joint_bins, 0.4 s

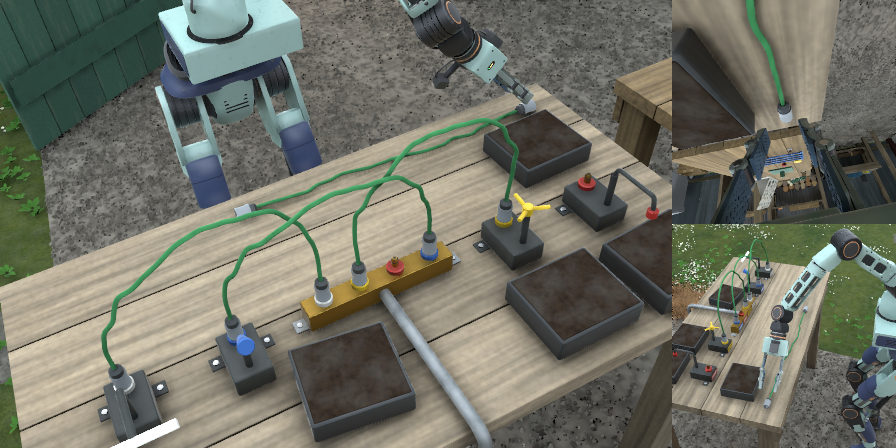R joints -33 46 1 96 73 34 59, 473 478 77, 1 67 -74, -100 -3 -4, 46. Torso joints 362. Base. Camera 1409 -306 900, -66 25 -71, 43 90 -9

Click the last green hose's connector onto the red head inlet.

134 135 138 128 146 127 117 85 128 128 128 128
